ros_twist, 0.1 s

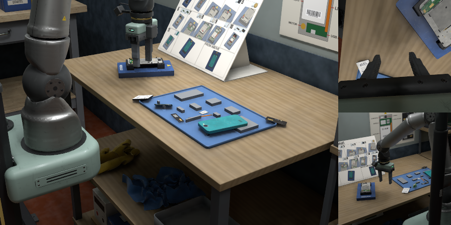R 391 149 84, -1 -2 -100, 88 47 -2, 60. Camera -277 -1045 531, 49 77 -42, 84 -54 0

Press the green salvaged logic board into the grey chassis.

twist: {linear: {x: -0.045, y: -0.224, z: 0.001}, angular: {x: -0.10, y: -0.01, z: -1.57}}
gripper: {position: 0.060}
